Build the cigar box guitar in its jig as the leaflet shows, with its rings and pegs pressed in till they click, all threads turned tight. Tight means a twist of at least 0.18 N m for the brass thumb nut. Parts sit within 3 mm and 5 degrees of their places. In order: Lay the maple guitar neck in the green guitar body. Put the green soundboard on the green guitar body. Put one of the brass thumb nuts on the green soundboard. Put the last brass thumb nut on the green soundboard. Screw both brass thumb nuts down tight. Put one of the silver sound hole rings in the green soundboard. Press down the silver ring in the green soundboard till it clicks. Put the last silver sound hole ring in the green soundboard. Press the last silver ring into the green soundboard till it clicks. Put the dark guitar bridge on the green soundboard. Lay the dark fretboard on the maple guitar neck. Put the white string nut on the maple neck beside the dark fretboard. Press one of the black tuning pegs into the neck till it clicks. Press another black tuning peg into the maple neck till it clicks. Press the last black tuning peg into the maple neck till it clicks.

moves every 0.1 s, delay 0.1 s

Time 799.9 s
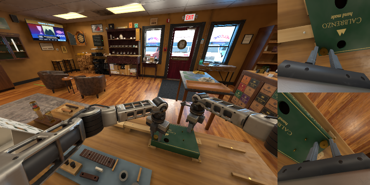C526 R579616354500600500566500575036e590551284 L523616340500600500583500445035e457558311

R500500500500443501500 L500500500500444500500
R500500500501444500500 L500500500499444501500
R500500500501444500500 L500500500499443501500
R500500500500443500500 L500500500500443500500
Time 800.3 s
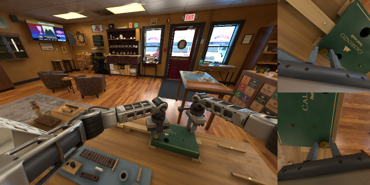C526 R579616354500600500489500599036e591550283 L522616340500600499597500524035e457560310

R500500500500443500500 L500500500500444500500
R500500500500444500500 L500500500500444500500
R500500500500444500500 L500500499499443501500
R500500500500447500500 L500500500499447501500
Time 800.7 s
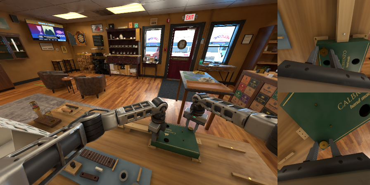C526 R579616354500600500420500559036e591550283 L523616340500600500548500588035e457562309

R500500500500466500500 L500500500500467500500e502507497
L500500500500488500500
R500500500500498500500 L501500500500498500500
R500500500500500500483 L500500500500500500483
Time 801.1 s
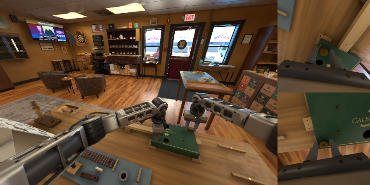C526 R579616354500600500403500523036e591550284 L523616340500600499509501600035e458565308

L500500500
hold
R500500500
R500500500500504500500 L500500500500504500493
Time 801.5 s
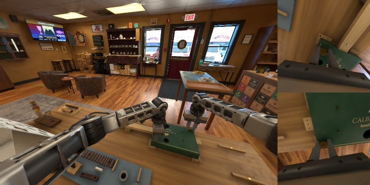C526 R579616354500600500403500523024e591550284 L523616339500600500509500600023e458565308

R500500500500523500493 L500500500500523500504
R500500500500544500504 L500500500500544500500
R500500500500555500500 L500500500501555500500
R500500500500557500500 L500500500501557499500
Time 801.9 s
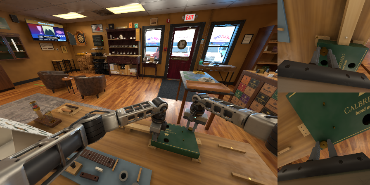C526 R579616354500600500421500561024e591550284 L523616339500600499550501587023e458563309

R500500500500557500500 L500500500500557499500
R500500500500557500500 L500500500500557499500
R500500500499557500500 L500500500501557499500
R500500500499557500500 L500500500501557499500
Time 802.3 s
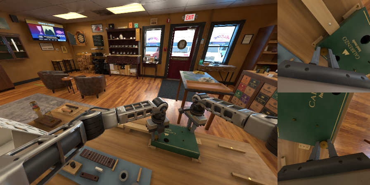C526 R579616354499600500492500600024e591551283 L523616339500600500598501521023e457560310

R500500500500557500500 L500500500500557499500
R500500500500557500500 L500500500500557499500
R500500500499557500500 L500500500500557499500
R500500499499557500500 L500500500500557499500
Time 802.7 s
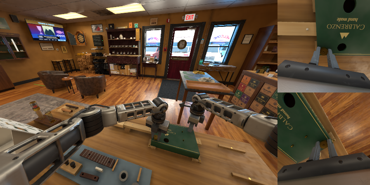C526 R579616354500600500569500572024e591551283 L523616339500600500581500441023e457558311

R500500499499557500500 L500500500500557499500
R500500499500557500500 L500500500500557499500
R500500500500557500500 L500500500500556499500
R500500500499557500500 L500500500500557499500
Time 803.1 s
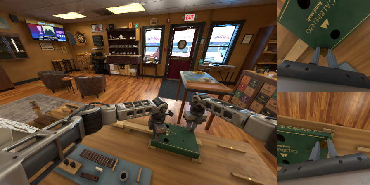C526 R579616354500600500600500497024e591551283 L522616339500600500511500401023e456556311

R500500500499557500500 L500500500500557500500
R500500500500557500500 L500500500500557500500
R500500500500557500500 L501500500500557499500
R500500500500557500500 L500500500500557499500
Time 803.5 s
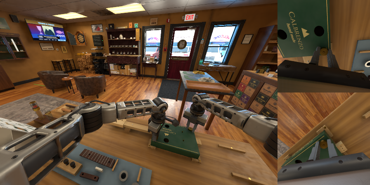C526 R579616354499600500565500424024e591552283 L522616340500600500434499425023e457554312

R499500500500557500500 L500500500501557499500
R499500500499557500500 L500500500501557499500
R499500500499557500500 L500500500500557499500
R500500500499557500500 L500500500500557499500
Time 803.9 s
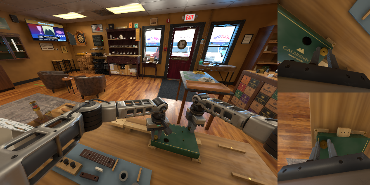C526 R579616354500600500487500401024e591552283 L522616340500600500400500499023e456552312

R500500500499557500500 L500500500500557499500
R500500500499553500500 L500500500500553499500
R500500500500534500500 L500500500500534500500
hold
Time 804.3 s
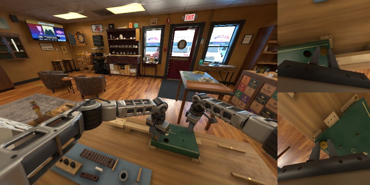C526 R579616354500600500421500438024e590553283 L523616340500600500428500569023e457551312

hold
L500500500500500500500
R500500500500500500512 L500500500500500500512
R500500500500498500500 L500500500500498500500
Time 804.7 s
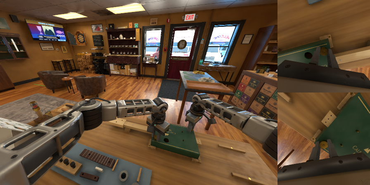C526 R579616354500600500419500442025e590553283 L523616340500600500431500573023e457551312

R500500500500493500500 L500500500500493500500
R500500500500474500500 L500500500500474500500
R500500500500455500500 L500500500500455500500e499506499
R500500500500446500500 L500500500500446500500
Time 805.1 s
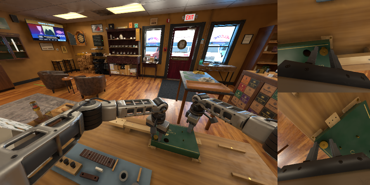C526 R579616354500600500436500423036e590553283 L523616340500600500415500552035e457551312

R500500500500444500500 L500501500499444500500
R500500500500443500500 L500500500500443500500
R500500500500443500500 L500500500500443500500
R500500500500443500500 L500500500500443500500
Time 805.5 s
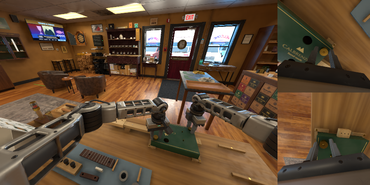C526 R579616354500600500513500401036e590552283 L523616340500600500404500473035e457553312

R500500500500444501500 L500500500499444500500
R500500500500444501500 L500500500499444500500
R500500500501443500500 L500500500500443501500
R500500500501443500500 L500500500500443501500
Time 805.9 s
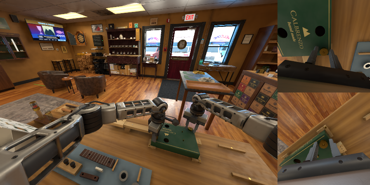C526 R579616354499600499582500443036e590552283 L523616340500600500455500411035e456554312

R500500500500444500500 L500500500500444500500
R500500501500444500500 L500500500500444500500
R499500500500443500500 L500500500500443500500
R500500500500443500500 L500500499499443500500
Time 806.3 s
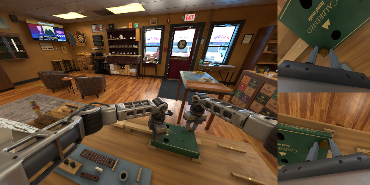C526 R579616354500600500598500522036e590551283 L523616340500600500535500406035e456556311

R501500500500444500500 L500500500499444500500
R500500500500444501500 L500500501500444501500e500508497
R500500500500443501500 L500500500500443501500
R501500500501443500500 L500501499500443500500
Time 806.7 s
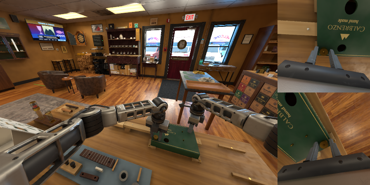C526 R579616354499600499549501587036e590551284 L523616340500600500593500463035e457558311

R500500500501444500500 L500500500500444500500
R500500500500444500500 L500500500499444501500
R499500500500443500500 L500500500499443501500
R500500500500443500500 L500500500500443500500
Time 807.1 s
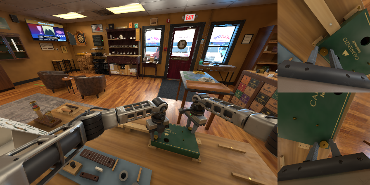C526 R579616354500600500469500595036e591551283 L523616339500600499590500544035e457560310

R500500500500444500500 L500500500500444500500
R500500500500444500500 L500500500500444500500
R500500500500447500500 L500500500500447500500
R500500500500466500500 L500500500500467500500
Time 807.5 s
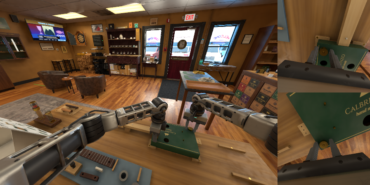C526 R579616354500600500409500542036e591550284 L523616340500600500529500596035e457563309

L500500499499488501500
R500500500500498500500 L500500500
R500500500500500500483 L501500500500500500483
L500500500
